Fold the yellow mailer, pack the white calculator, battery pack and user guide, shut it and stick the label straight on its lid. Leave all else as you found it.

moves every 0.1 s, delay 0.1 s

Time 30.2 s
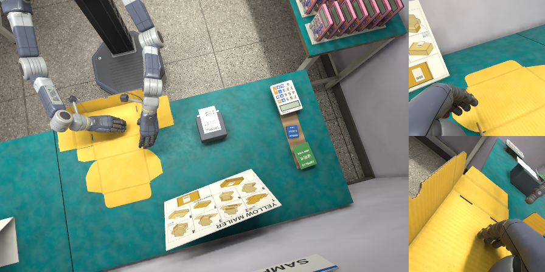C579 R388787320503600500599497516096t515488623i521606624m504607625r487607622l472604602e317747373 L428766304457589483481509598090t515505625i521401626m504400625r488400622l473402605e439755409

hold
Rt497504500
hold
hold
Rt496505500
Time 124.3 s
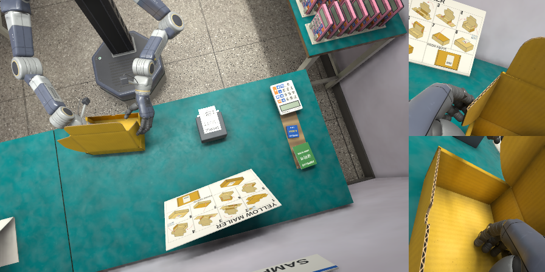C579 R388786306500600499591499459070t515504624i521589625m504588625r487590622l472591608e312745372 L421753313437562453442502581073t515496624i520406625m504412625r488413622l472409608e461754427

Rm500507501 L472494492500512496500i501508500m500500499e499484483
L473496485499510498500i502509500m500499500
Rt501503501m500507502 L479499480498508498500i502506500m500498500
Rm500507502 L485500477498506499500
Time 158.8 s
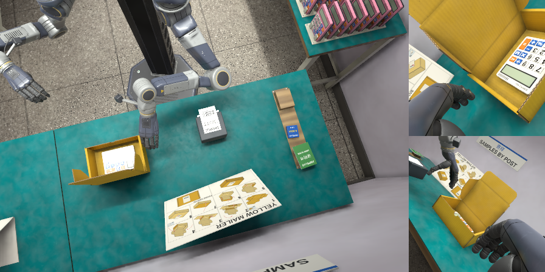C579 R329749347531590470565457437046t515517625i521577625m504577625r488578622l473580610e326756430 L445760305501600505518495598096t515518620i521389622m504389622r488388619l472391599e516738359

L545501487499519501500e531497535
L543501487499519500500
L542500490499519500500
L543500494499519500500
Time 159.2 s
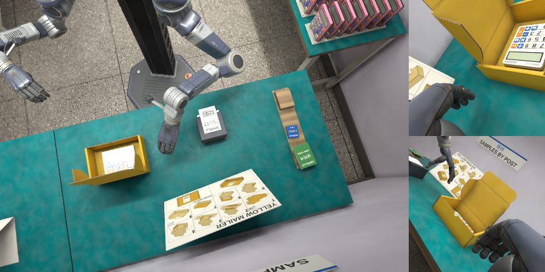C579 R329749347531590470565457437046t515517625i521577625m504577625r488578622l473580610e326756430 L461761300501600504542496591096t515518620i521389622m504389622r488388619l472391599e525737370

L543500498499519500500
L543500502498519500500
L543499504498519500500
L543499505498519500500e510492513
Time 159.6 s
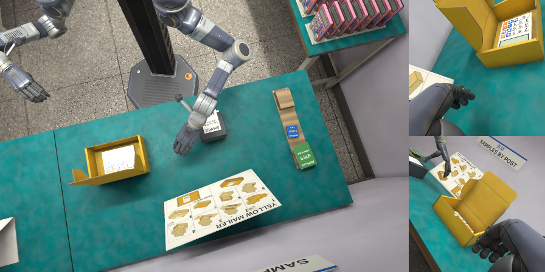C579 R329749347531590470565457437046t515517625i521577625m504577625r488578622l473580610e326756430 L480761299501600502566498575096t515518620i521389622m504389622r488388619l472391599e531735380

L543499505498519499500
L543498506497519499500
L542498507497519499500
L541499507497519498500
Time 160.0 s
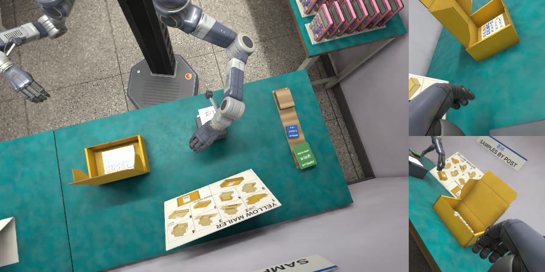C579 R329749346531590470565457437046t515517625i521577625m504577625r488578622l473580610e326756430 L499761301501600498584500554096t515518620i521389622m504389622r488388619l472391599e535732385

L542499507497519498500e506487498
L542498508496519499500e507485497
L542497509496519499500e506485496
L541498510496519498500e505485493
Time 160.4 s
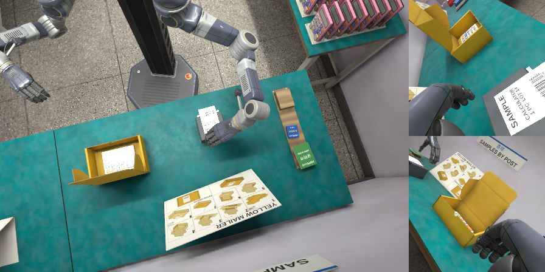C579 R329749346531590470565457437046t515517625i521577625m504577625r488578622l473580610e326756430 L518760304501600492596501528096t515518620i521389622m504389622r488388619l472391599e537727385

L534498508497516498500e504486493
L518498505498509499500
L504499502
hold
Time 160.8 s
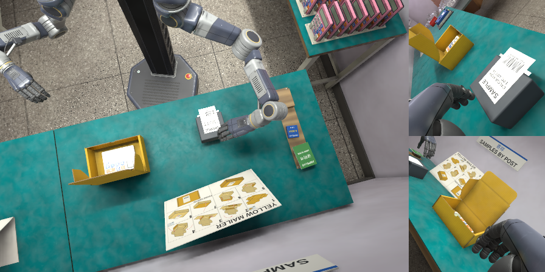C579 R330749346531590470565457437046t515517625i521577625m504577625r488578622l473580610e326756430 L530759306500599488600501509096t515518620i521389622m504389622r488388619l472391599e539722383

hold
hold
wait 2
L499500502
hold
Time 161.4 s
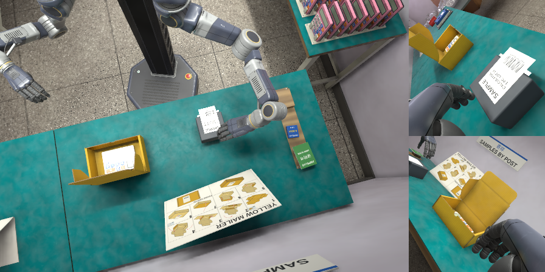C579 R329749346531590470565457437046t515517625i521577625m504577625r488578622l473580610e326756430 L529759306501599488600500509096t515518620i521389622m504389622r488388619l472391599e539722383

hold
hold
B499502500
B497508500
B493519500
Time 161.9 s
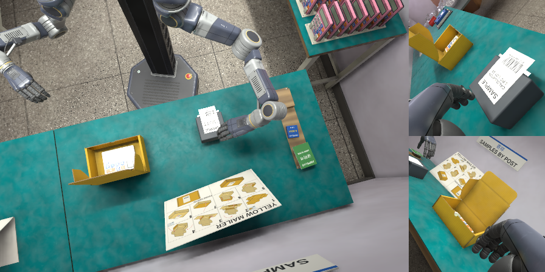C579 R330749347531590470565457437046t515517625i521577625m504577625r488578622l473580610e326756430 L529760306501599488600500510096t515518620i521389622m504389622r488388619l472391599e539723383

B489531499
B485541499
B482549499
B480555499
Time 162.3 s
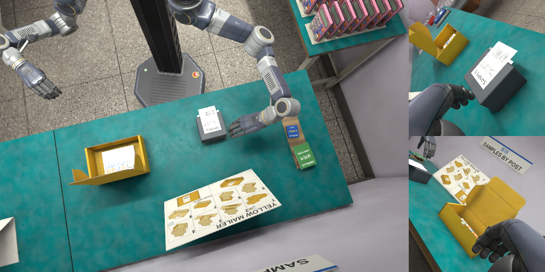C579 R345749351531590470564457437046t515517625i521577625m504577625r488578622l473580610e339756433 L544759310501599488600500509096t515518620i521389622m504389622r488388619l472391599e552723386

B479559499
B479560499
B479560499
B480557499
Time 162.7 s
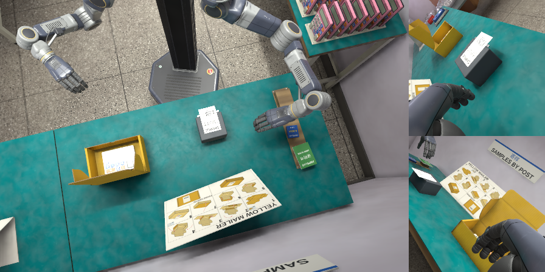C579 R372749357531590470564457436046t515517625i521577625m504577625r488578622l473580610e365756440 L571760316501599488600500509096t515518620i521389622m504389622r488388619l472391599e578723392

B481552499
B483545499
B487536499
B491526499
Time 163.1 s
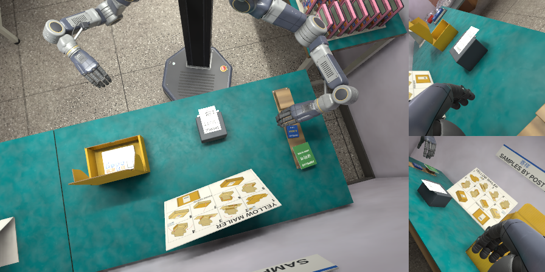C579 R395748363530590470564457436046t515517625i521577625m504577625r488578622l473580610e389756446 L594760321500599488600501509096t515518620i521389622m504389622r488388619l472391599e602723397

B495514500
hold
hold
hold
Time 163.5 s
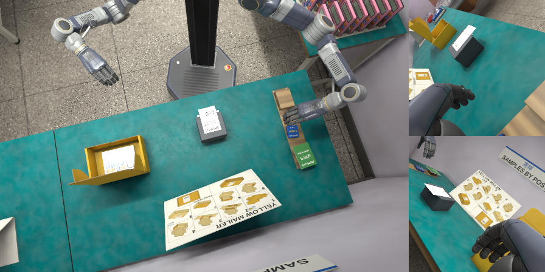C579 R400749364530590470564457436046t515517625i521577625m504577625r488578622l473580610e397756447 L599760322501599488600501509096t515518620i521389622m504389622r488388619l472391599e609723399

hold
hold
hold
hold
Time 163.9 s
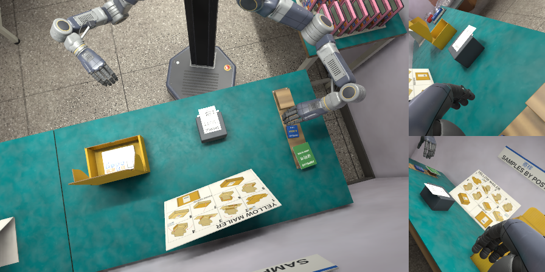C579 R399749364531590470564457436046t515517625i521577625m504577625r488578622l473580610e396756447 L599760322501599488600500509096t515518620i521389622m504389622r488388619l472391599e609723399

hold
L500503494500499500500t500498501i500504502m500502501r500504502l500504503
L502506487t500490505i500513504m500510503r500512502l500511507
L502508484500499500500t500489504i500514503m500511502r500513502l500512507
